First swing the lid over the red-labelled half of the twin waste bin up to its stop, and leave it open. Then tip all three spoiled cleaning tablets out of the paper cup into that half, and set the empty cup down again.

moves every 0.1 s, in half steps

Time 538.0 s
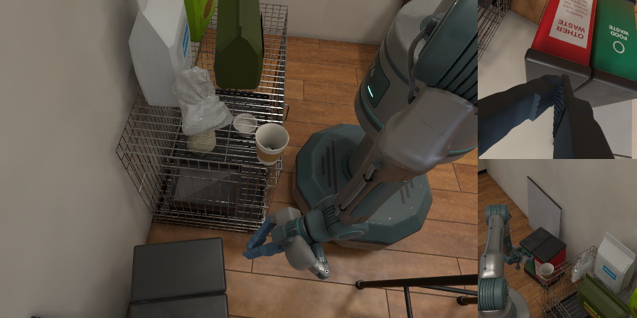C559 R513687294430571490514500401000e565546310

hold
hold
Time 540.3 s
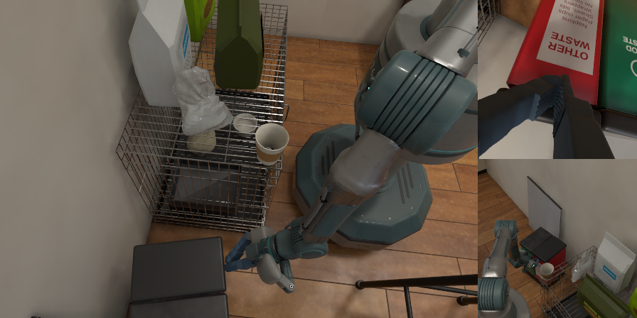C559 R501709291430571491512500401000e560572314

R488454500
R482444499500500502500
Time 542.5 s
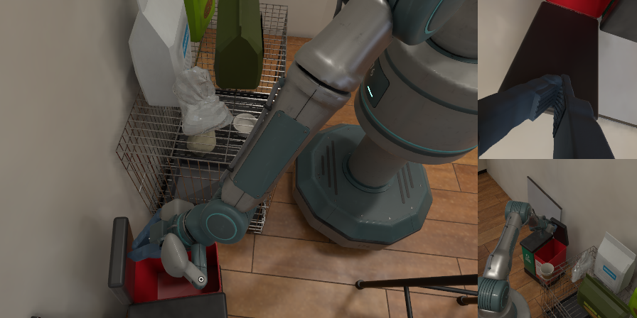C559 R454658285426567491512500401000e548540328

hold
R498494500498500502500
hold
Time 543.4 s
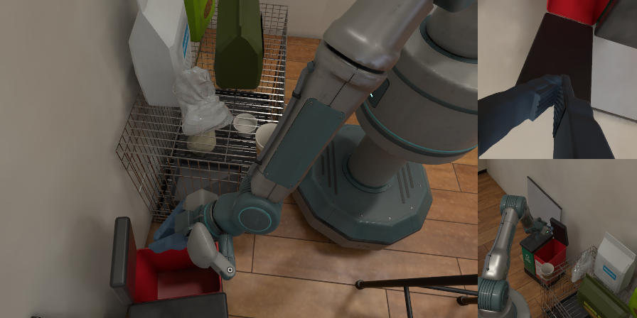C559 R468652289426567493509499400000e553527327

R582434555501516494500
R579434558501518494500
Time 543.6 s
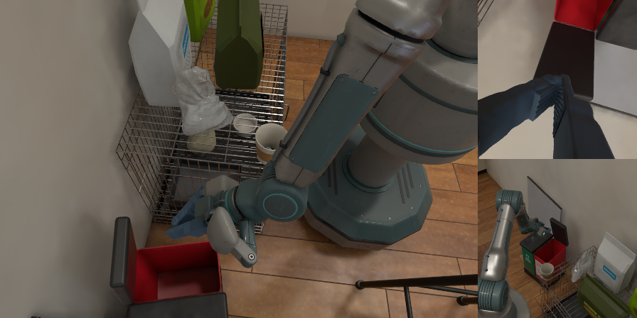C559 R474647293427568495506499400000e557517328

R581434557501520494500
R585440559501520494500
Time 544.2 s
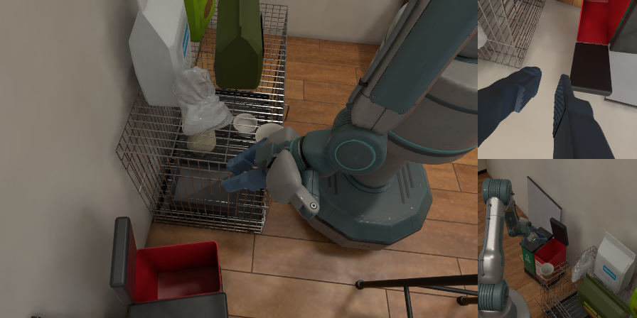C559 R503630313432573509486499401035e571494333

R597508569501518494540
R594524567501516494540
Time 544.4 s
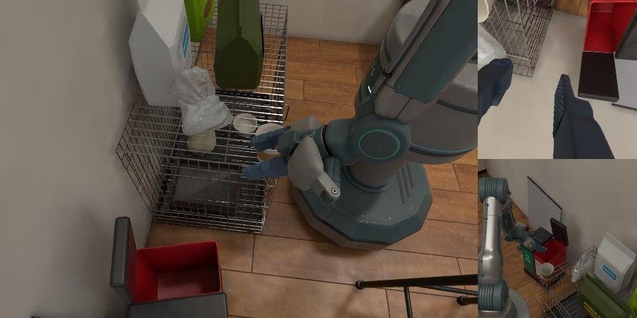C559 R513631320434574513480499402064e574492333

R592534566501514496500
R588538562499512496500
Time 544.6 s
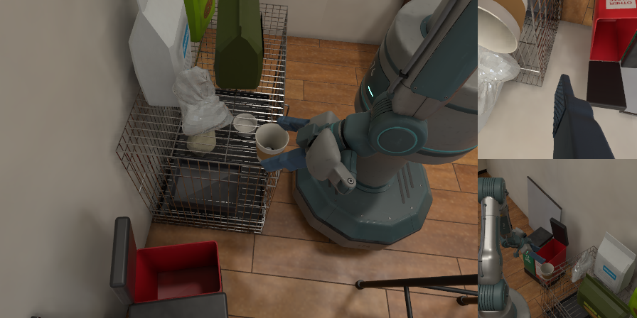C559 R523634327436575516475500403090e576493330

R583534557499512496500
R564526546499510496500
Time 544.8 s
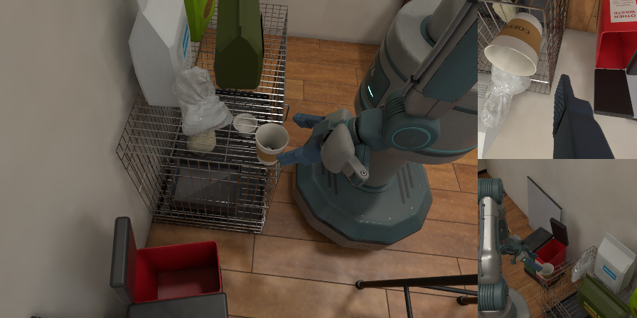C559 R531638333437576518471499404090e577495328

R544518531502506498500
R523508516
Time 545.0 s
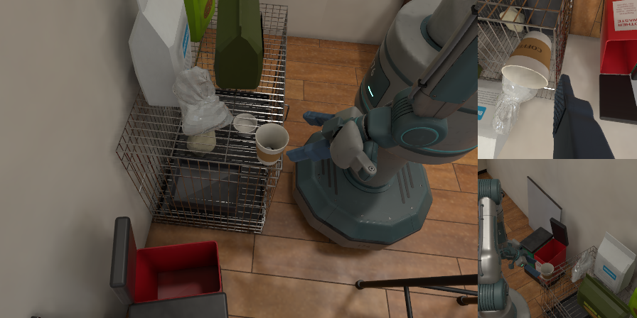C559 R536641336438576520469499405090e577496325

hold
R503498504
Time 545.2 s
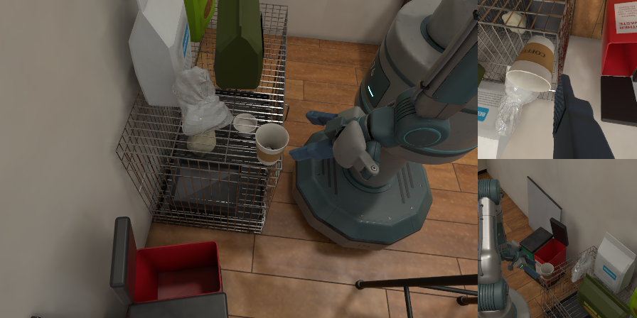C559 R537641337438576520469500405090e578497325

hold
R498500502
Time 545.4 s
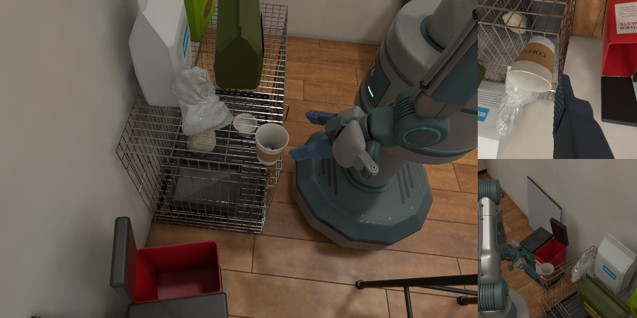C559 R537641337439576520468500405090e577497325

R485516507500502502500
R471532511501502504500
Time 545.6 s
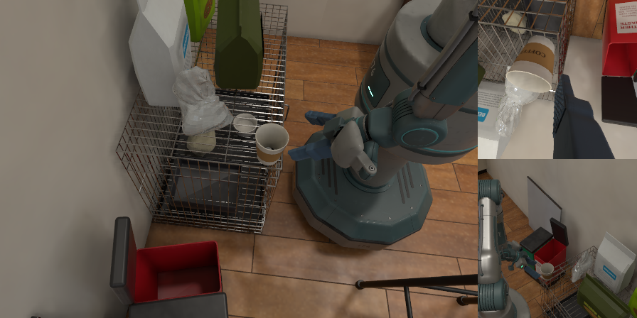C559 R537642337439576521468500405090e576498325

R464542514501500504500
R462542515501500504500
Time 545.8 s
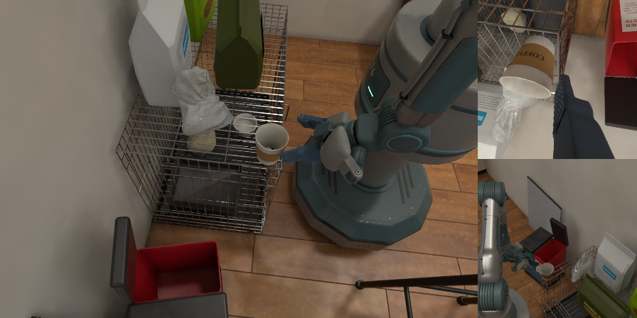C559 R532647339437575521468500405090e571504324

R464540516
R470536513
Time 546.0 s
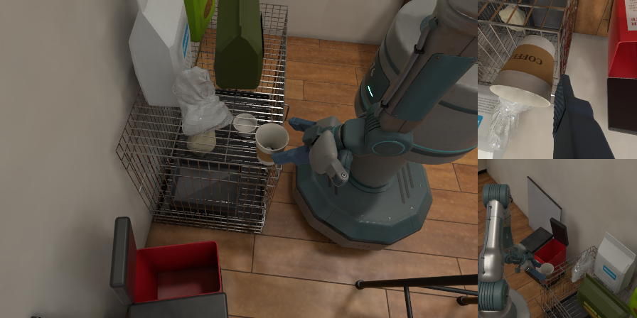C559 R528652340437574522467500405090e566509324

R473532511
R477526510500498502488
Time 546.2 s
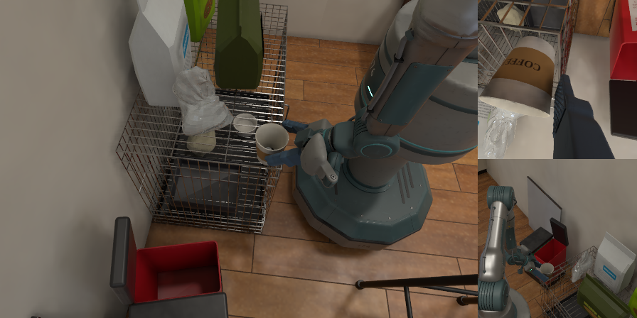C559 R525656341437574522467500405090e563513325

R487514508
R499502506500500500482
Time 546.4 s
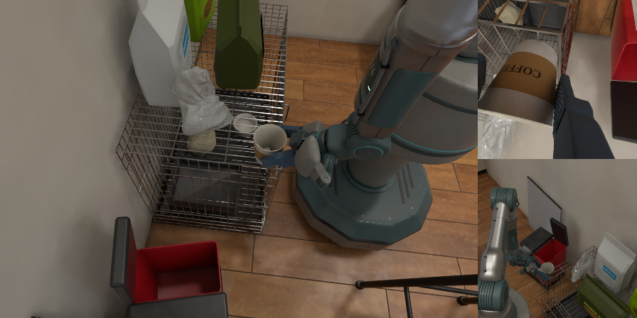C559 R523658342436574522468500405078e561515325

R503498506
R503498508
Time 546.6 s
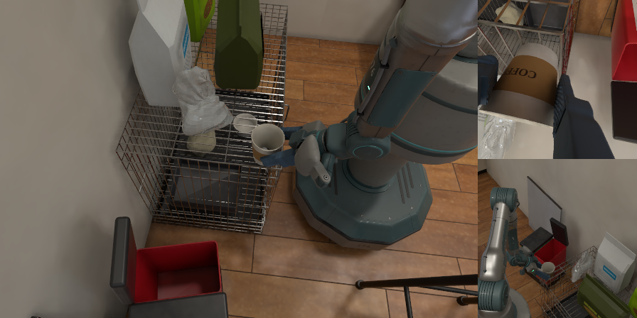C559 R523658343436574522468500405069e561515325

hold
hold
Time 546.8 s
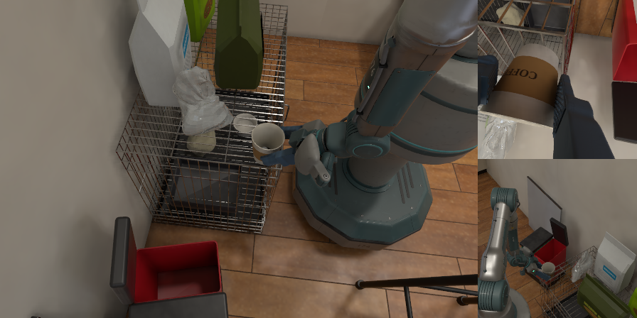C559 R523658343437574522468500405069e560515326

hold
R502496500498500500491
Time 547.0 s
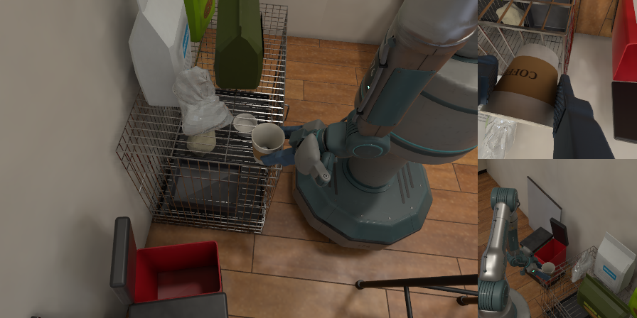C559 R523658343437574522468500405069e560515326

hold
R500498502
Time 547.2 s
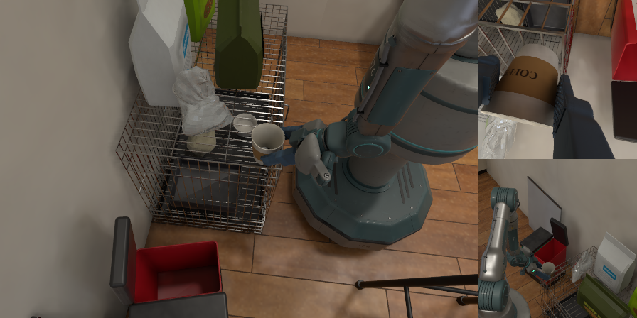C559 R523658343436574521468500405067e560515326

R500498502
hold
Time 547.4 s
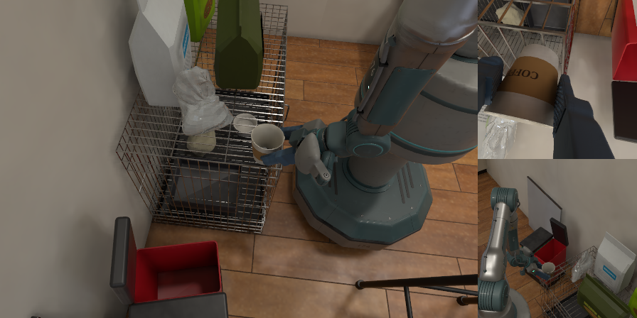C559 R523658343436574522468500405064e560515326

hold
hold
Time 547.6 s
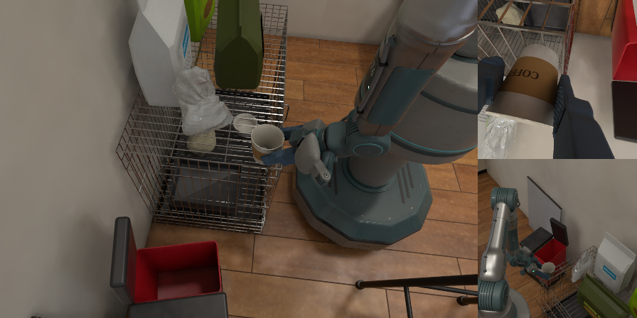C559 R523658343436574522468500405062e560515326

hold
R502484500
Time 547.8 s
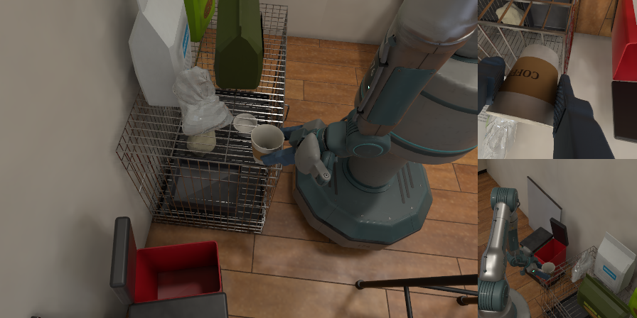C559 R523658343436574522468500405062e560515326

R502466500
R500446502
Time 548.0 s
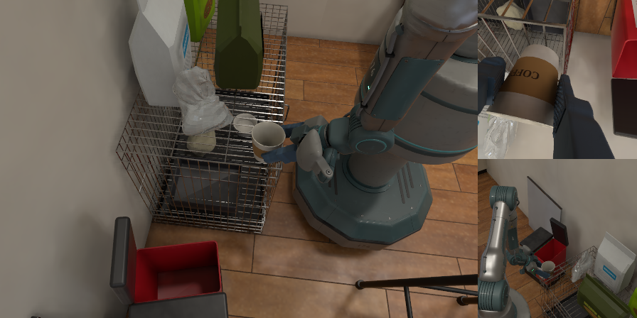C559 R523653343436574521468500405062e561512327

R500440502
R500458502
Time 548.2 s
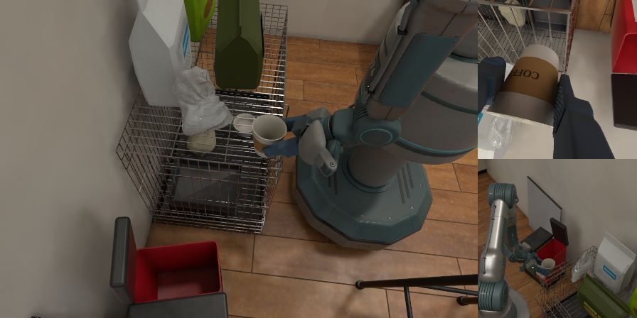C559 R523647343436574521468499405061e564505329

hold
R502498502
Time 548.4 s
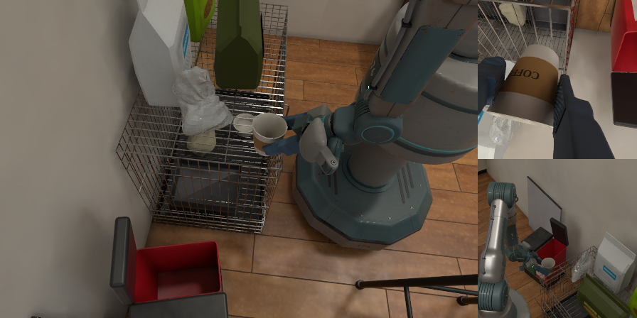C559 R523647343437574521468500405061e564504330

hold
R502496502
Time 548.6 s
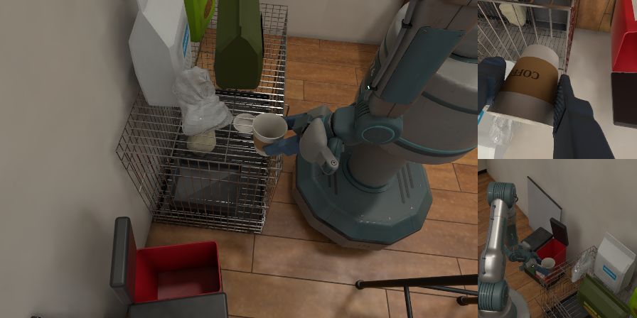C559 R523647343437574521468500405061e564504330

hold
R491498493503498504500
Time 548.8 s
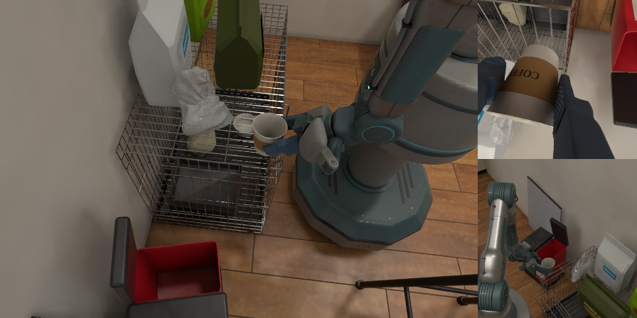C559 R523647343436574521468500405061e565504330

R474498478503498508500
R455500459500500514500
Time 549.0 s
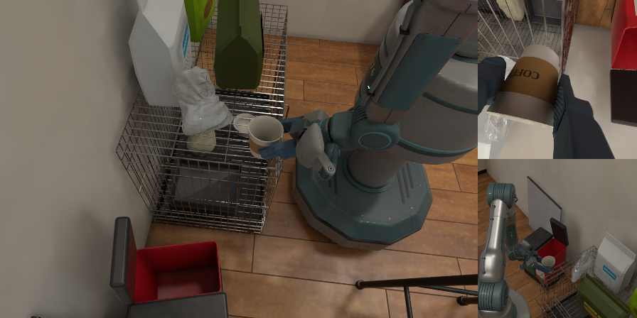C559 R519647340434572522469500405061e564505329

R438500444497502521500
R428502435492506526500
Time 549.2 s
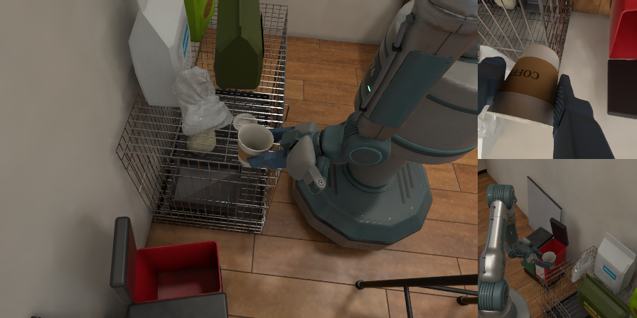C559 R512647334428566522468496406061e564509326

R426504431487512531500
R428510433481514532500
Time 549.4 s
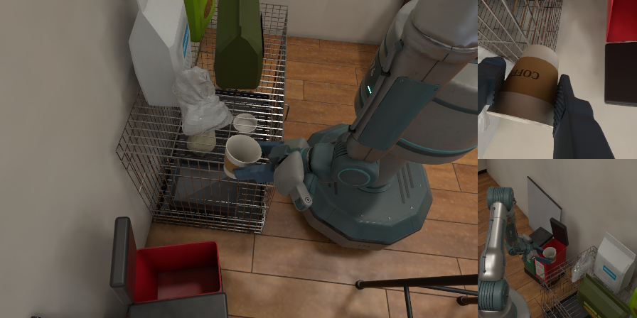C559 R504648326423559522464487408061e563514323

R430516435479514532500
R433524438477512532500
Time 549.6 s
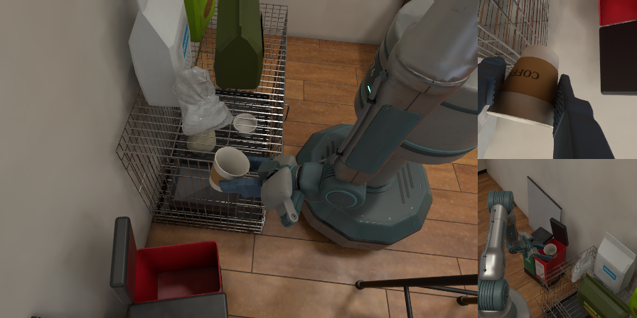C559 R496651319418552522461476411061e562521320

R435532440477512532500
R440538445477510532500
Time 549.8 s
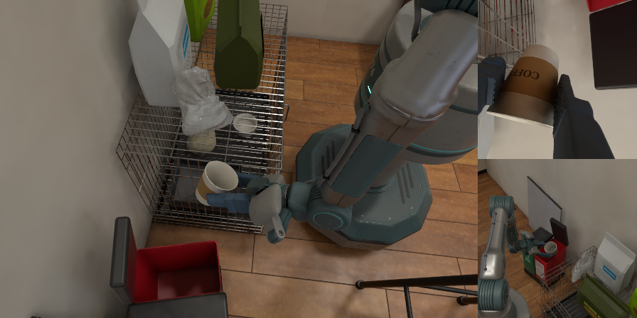C559 R489655313413544523460465415061e561531317

R443544449475510531500
R445548448473508531500
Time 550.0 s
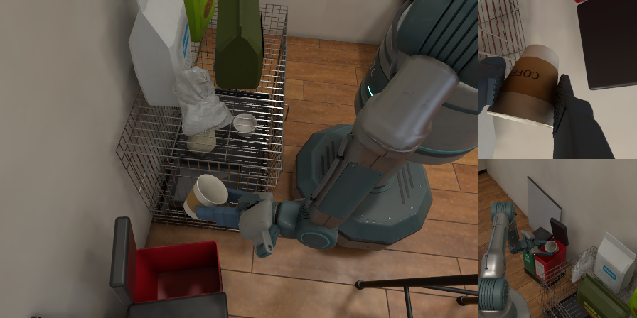C559 R483660308410537523461453421061e560542315

R445550448473506531500
R447550450473506531500
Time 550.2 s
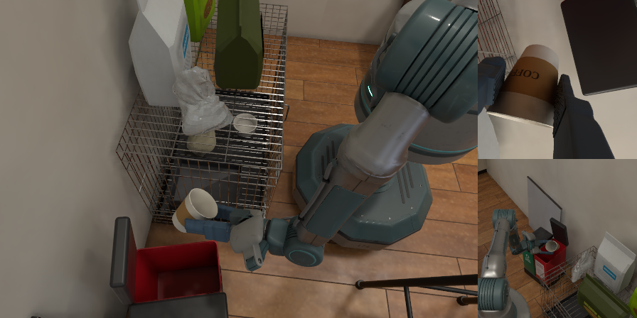C559 R477665302407529522465442427062e559554314

R450548454472506529500
R459542460470504527500
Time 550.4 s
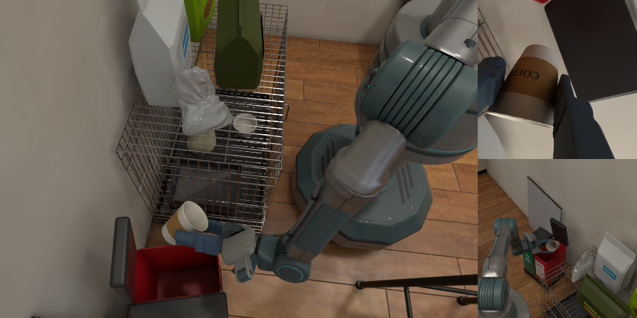C559 R472671298405521523469432434062e560568314

R471530470467502524500
R483516481459504519500
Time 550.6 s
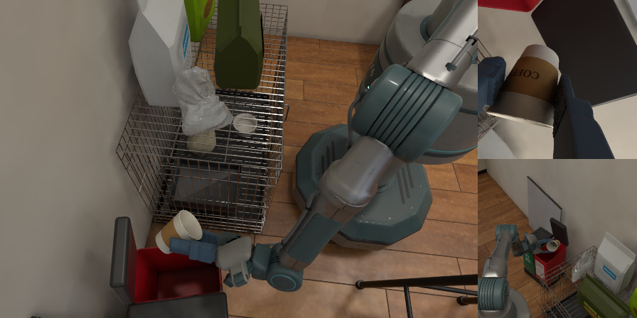C559 R469674295404516522474422443062e561578315

R492504491450506515500
R498498498440508514500
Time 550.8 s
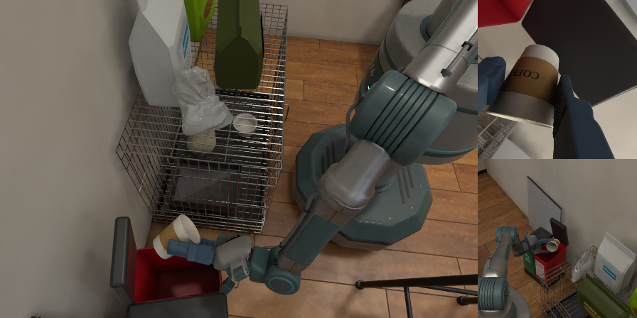C559 R469674294404515522477411461062e561581316

R500498502430510516500
R500498502420512518500
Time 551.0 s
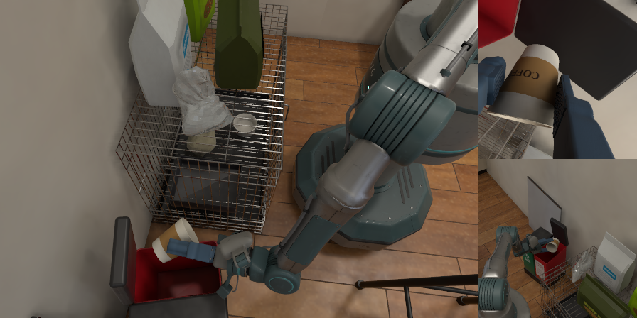C559 R469675294403515521482402487061e561582316

R502496502416512518500
R502496502414514517500
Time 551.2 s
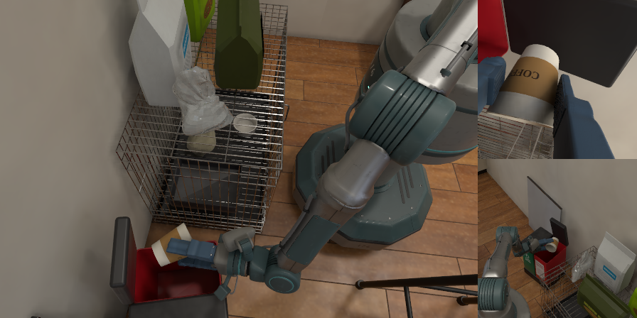C559 R469675294403515521489402519061e561582316

R502496502412514517500
R500496500412514519500
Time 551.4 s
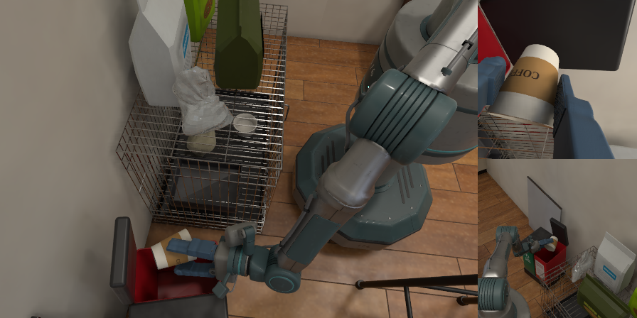C559 R469674294403516521497413550061e561581316

R500498502412516519500
R500498502416514518500
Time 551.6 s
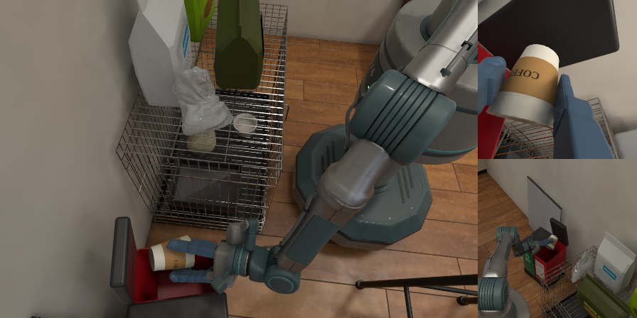C559 R468675294404516521506434575061e561581316

R502496502420512518500
R502496502431512514500
